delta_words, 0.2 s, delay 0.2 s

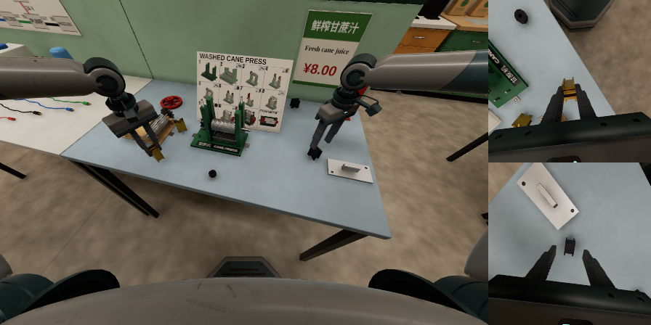R 297 452 443, 0 100 0, -89 0 -45, 63. L -331 445 398, 1 100 0, -66 0 -75, 27. Base. Head 0 52. Camera 1379, 0 80 61, 100 0 0

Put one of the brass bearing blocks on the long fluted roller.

R right 1 down 1 away 1 tipaway 0 L right 83 up 66 away 33 cw 17 close 27 B500500500
